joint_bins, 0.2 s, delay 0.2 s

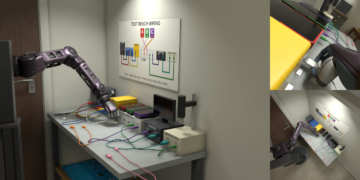R joints 102 39 129 95 9 12 -73, 130 -619 26, 5 -23 -97, -95 -31 3, 4, tips 15 27 90, 15 50 91, 5 38 53, -8 36 47, -18 35 43. Torso joints 642. Base. Camera -1525 -299 523, 95 -25 -19, -25 -97 0

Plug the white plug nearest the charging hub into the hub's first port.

126 129 128 121 130 138 131 0 128 129 127 128 128 127 128 128 128 128 128 128 128 128 128 128 128 128 128
